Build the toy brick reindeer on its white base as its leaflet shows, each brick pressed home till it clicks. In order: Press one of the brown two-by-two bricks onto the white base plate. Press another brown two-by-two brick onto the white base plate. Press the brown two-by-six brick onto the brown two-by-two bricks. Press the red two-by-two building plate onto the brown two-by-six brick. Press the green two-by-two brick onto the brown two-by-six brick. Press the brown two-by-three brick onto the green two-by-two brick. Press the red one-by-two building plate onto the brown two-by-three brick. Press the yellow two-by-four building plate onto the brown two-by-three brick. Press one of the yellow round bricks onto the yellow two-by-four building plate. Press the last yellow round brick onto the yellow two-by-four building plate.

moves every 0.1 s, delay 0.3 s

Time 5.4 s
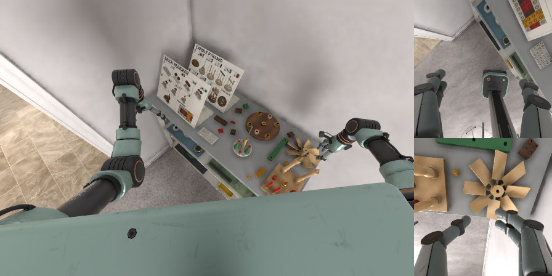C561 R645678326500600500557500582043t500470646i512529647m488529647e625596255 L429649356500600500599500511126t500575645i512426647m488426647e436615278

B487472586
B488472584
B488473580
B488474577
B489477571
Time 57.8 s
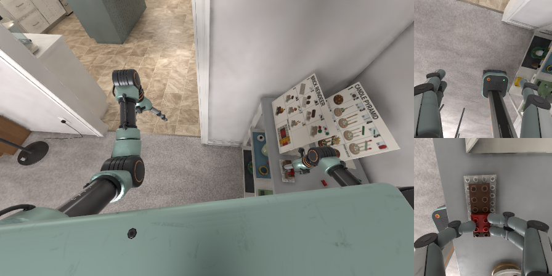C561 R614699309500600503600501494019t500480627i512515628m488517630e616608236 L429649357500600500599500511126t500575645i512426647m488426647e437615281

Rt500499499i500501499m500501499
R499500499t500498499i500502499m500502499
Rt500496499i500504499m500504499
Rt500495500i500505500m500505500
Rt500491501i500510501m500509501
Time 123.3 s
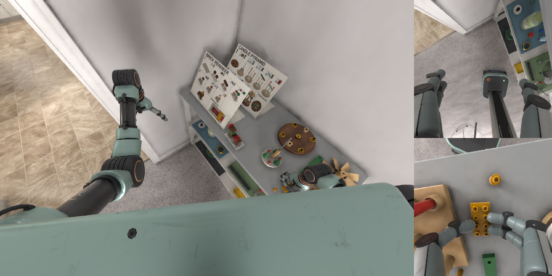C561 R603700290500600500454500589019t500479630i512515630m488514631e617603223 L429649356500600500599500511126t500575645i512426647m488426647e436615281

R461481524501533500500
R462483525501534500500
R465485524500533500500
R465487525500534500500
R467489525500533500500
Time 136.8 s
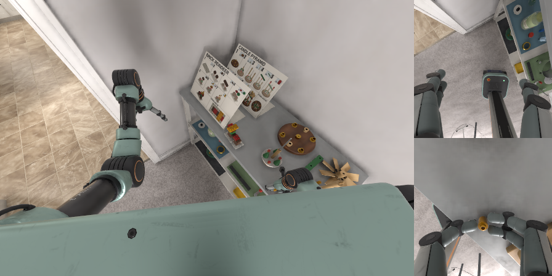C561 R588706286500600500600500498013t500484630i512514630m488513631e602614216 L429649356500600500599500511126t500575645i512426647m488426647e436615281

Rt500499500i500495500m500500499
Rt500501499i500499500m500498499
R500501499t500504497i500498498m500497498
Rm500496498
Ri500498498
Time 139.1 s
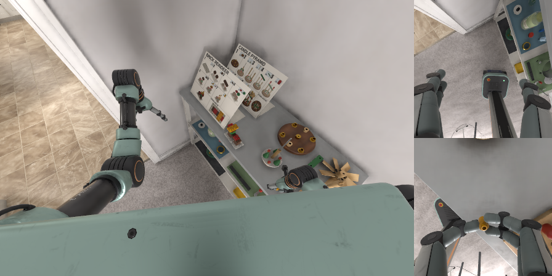C561 R587698286500600500600500501006t500486629i512509630m488510631e607610216 L429649356500600500599500511126t500575645i512426647m488426647e436615281

R461481544502469496500
R461483549502468496500
R464484551501470497500t500504499i500496498m500495497
R465484554501469497500t500505499i500495498m500494497
R468485555501470497500t500506498i500495497m500494496
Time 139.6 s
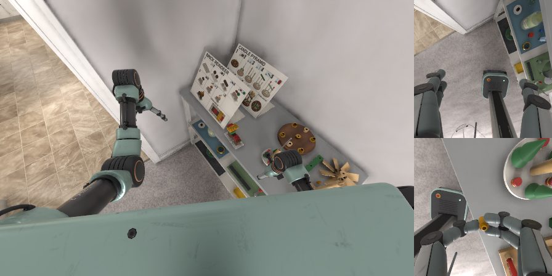C561 R571688305504600505589494545006t500486629i512509630m488510631e586626224 L429649356500600500599500511126t500575645i512426647m488426647e437615281

R470487555501471497500t500505498
R472488557500471498500t500503499i500496498m500495497
R474488559500470498500
R478491559500471498500t500504498
R480493560500471499500t500505498i500495497m500494497
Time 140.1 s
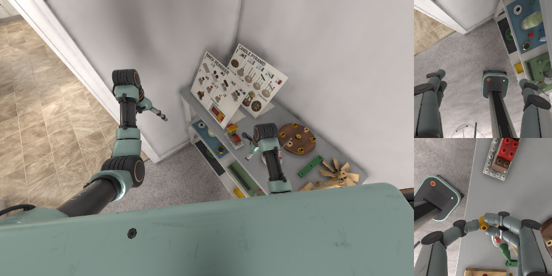C561 R555680334505600508554491584006t500487629i512509630m488510631e561633251 L429649356500600500599500511126t500575645i512426647m488426647e437615281

R483496555500474499500m500494496
R487500549501478499500
R492506537501485500500
R496510525501491500500
R499508512501495500500
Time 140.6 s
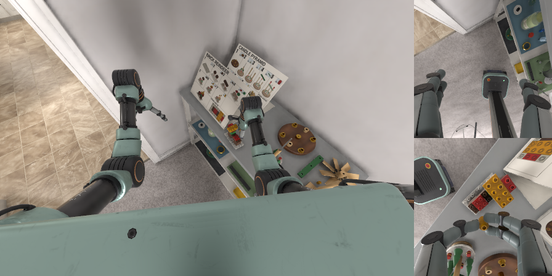C561 R545677362503600509509491599006t500487629i512509631m488510631e552624278 L429649356500600500599500511126t500575645i512426647m488426647e437615280

R500504503
Rt500503499i500496498m500495497
hold
hold
hold
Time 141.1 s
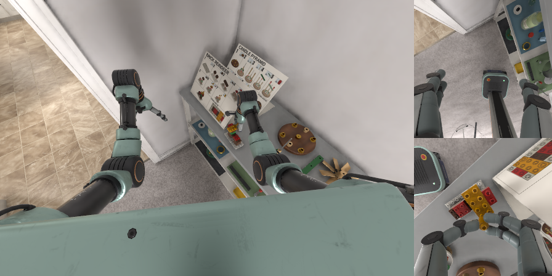C561 R544680370503599510500490600006t500487629i512509631m488510631e551620285 L429649356500600500599500511126t500575645i512426647m488426647e437615280

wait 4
R500502499
R499503500499500501500
R499504500
R500504500
hold
hold
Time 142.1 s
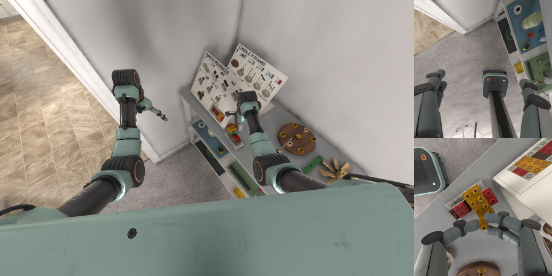C561 R543681370502600509500491600006t500486630i512509631m488510631e552620286 L429649356500600500599500511126t500575645i512426647m488426647e437615281

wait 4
R501500499
hold
hold
hold
R499501499
R499502499
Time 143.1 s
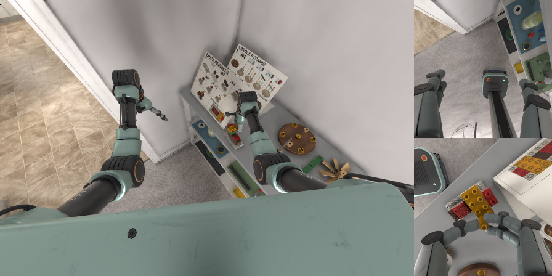C561 R544681370502600509500491600006t500486630i512509631m488510631e552620286 L429649356500600500599500511126t500575645i512426647m488426647e437615280

R499502499
R500503499
R500504499
R500504499
hold
Rt500504499i500496497
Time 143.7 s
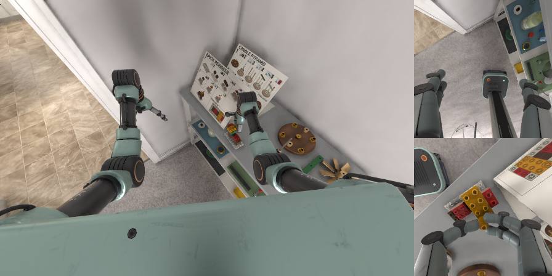C561 R543683370502600509500491600006t500486629i512509631m488510631e552620286 L429649356500600500599500511126t500575645i512426647m488426647e437615280

Rt500505498i500495497m500494497
hold
R500503499
R500504499
R500505499
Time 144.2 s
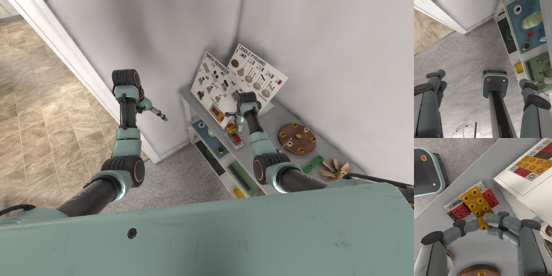C561 R543683370502600509500491600006t500486629i512509630m488510631e552620286 L429649356500600500599500511126t500575645i512426647m488426647e437615281

hold
hold
hold
R500505498
R500506498
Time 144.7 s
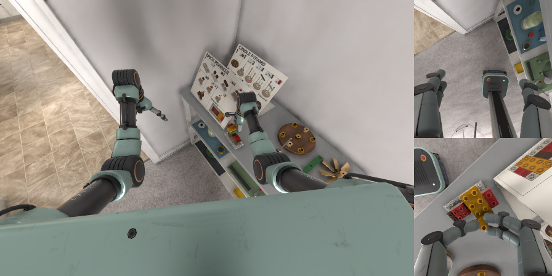C561 R543683370502600509501491600006t500486629i512508630m488509630e552620286 L429649356500600500599500511126t500575645i512426647m488426647e437615281

hold
hold
R500500498
R501496498
R501496499
R501497499t500503499i500496497m500495497
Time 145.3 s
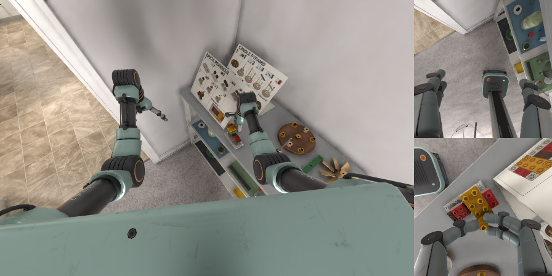C561 R543683370502600509501491600006t500486629i512508630m488509630e552620286 L429649356500600500599500511126t500575645i512426647m488426647e437615281

hold
hold
hold
R500501500
R500502500
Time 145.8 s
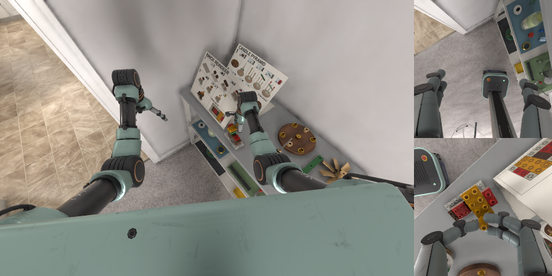C561 R544681370502600509500491600006t500486629i512509630m488510631e552620286 L429649356500600500599500511126t500575645i512426647m488426647e437615281

R500502500
R500503499
R500504499
R500504499
R500503499
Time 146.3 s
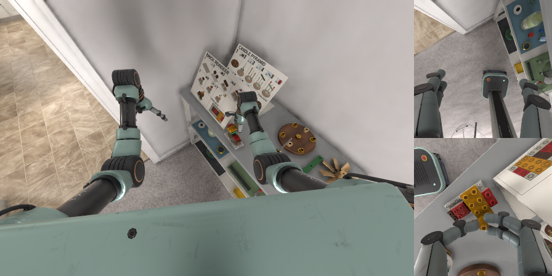C561 R544682370502600509500491600006t500486629i512509630m488510631e552620286 L429649356500600500599500511126t500575645i512426647m488426647e437615281

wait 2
R500503499
R500504499
R500504499t500504499
Rt500505498i500495497m500494496
hold
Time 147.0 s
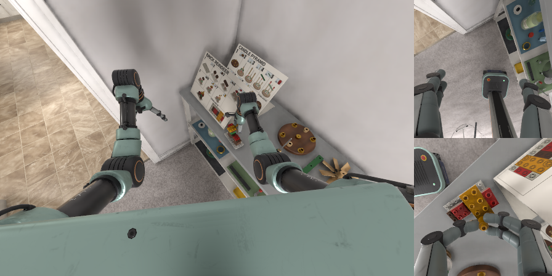C561 R544683370502600509500491600006t500486629i512509630m488509631e552620286 L429649356500600500599500511126t500575645i512426647m488426647e437615281

hold
R500503499
R500504499
hold
R500504499
hold
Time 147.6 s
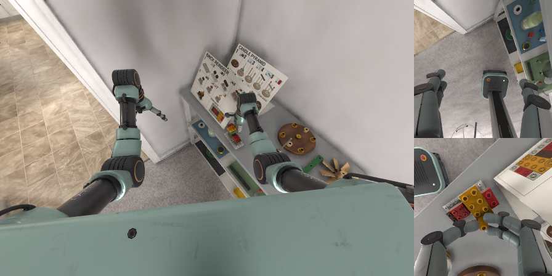C561 R544684370502600509500491600006t500486629i512509630m488509630e552620286 L429649356500600500599500511126t500575645i512426647m488426647e437615281

hold
R500501499
R501499498t500504499i500497498m500495497
Rt500501499i500499499m500498499
R501499499501500500500t500499500i500501500m500501500
R500499499t500497500i500502500m500502500
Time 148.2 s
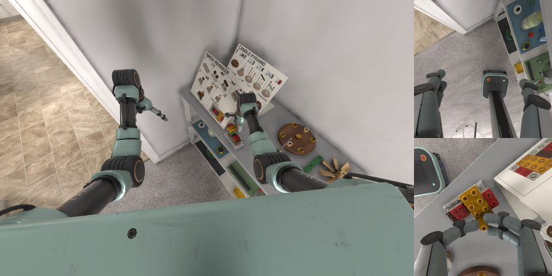C561 R544684370502600509500491600006t500486629i512509630m488509630e552620286 L429649356500600500599500511126t500575645i512426647m488426647e437615281

Rt500496500i500503500m500504500
Rt500496500i500504500m500505500
Rt500495500i500509500m500509500
Rm500507500
hold
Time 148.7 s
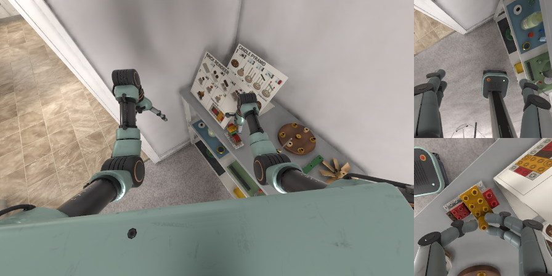C561 R544683370502600510500490600013t500482629i512512630m488513631e552620285 L429649356500600500599500511126t500575645i512426647m488426647e437615281

hold
hold
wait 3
R500496499
R500491499
R500486499
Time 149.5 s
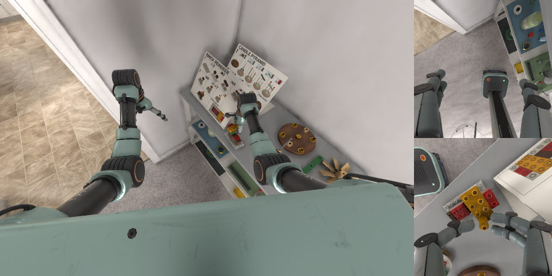C561 R544683370502600510500490600025t500478629i512519630m488520631e552620285 L429649356500600500599500511126t500575645i512426647m488426647e437615280

R500484499
R500480499
R500476499
R501474499
R501473499
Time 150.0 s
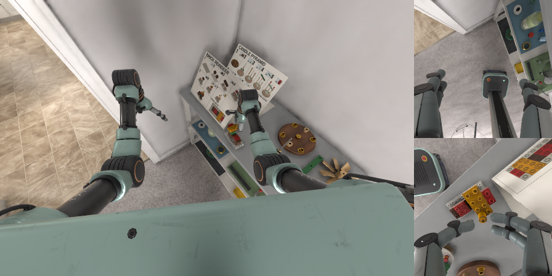C561 R544676370502600510500490600025t500478629i512519630m488520631e552620285 L429649356500600500599500511126t500575645i512426647m488426647e437615280

R500476499
R500481499
R500489499
hold
hold
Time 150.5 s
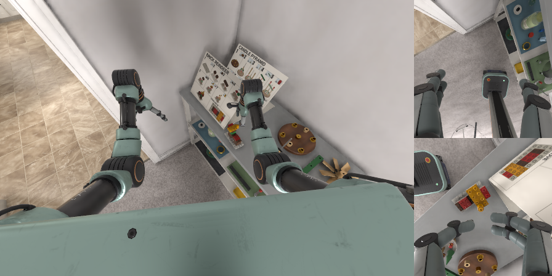C561 R544664370502600510500490600025t500478629i512519630m488520631e552620286 L429649356500600500599500511126t500575645i512426647m488426647e437615281

hold
Rt500498503i500503503m500502502
Rt500488512i500514512m500513511
Rt500470517i500533517m500533517
Rt500457514i500542514m500542514
Rt500461506i500536506m500537506
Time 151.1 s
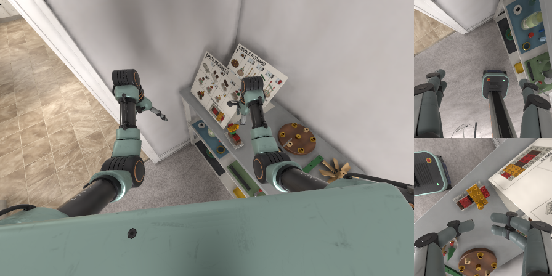C561 R544662370502600510500490600031t500475633i512523634m488523634e552619286 L429649356500600500599500511126t500575645i512426647m488426647e437615280

Rt500475499i500521500m500521500
Rt500488498i500513498m500513498
hold
Rt500498499
R508501498500503501500t500509500i500491500m500492500
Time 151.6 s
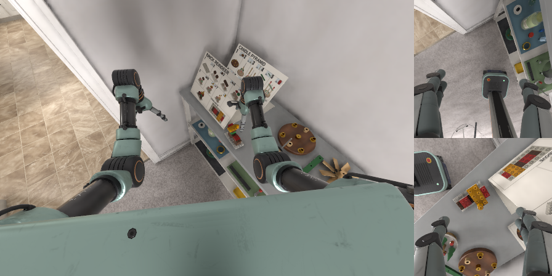C561 R544662370502600510500490600126t500427646i512570648m488570648e552619286 L429649356500600500599500511126t500575645i512426647m488426647e437615280

R522503495500510501500t500512500i500488500m500488500
R538506494499518502500t500511499i500489499
R550507495499525502500t500509499i500490499m500490499
R558508495499530503500t500507499i500489499m500490499
R558509492499532503500t500506500i500488500m500489500
